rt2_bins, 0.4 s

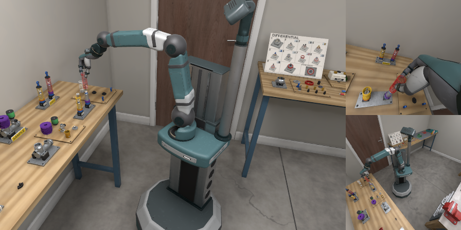R 227 -523 200, 26 -2 -97, -7 -100 0, 11, tips 15 29 124, 16 64 125, 7 45 63. Base. Camera 968 582 790, -68 -49 -54, -61 79 6

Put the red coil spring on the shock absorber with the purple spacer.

0 128 127 123 128 128 128 255 128 128 128 128 128 128 128 128 128 128 128 128
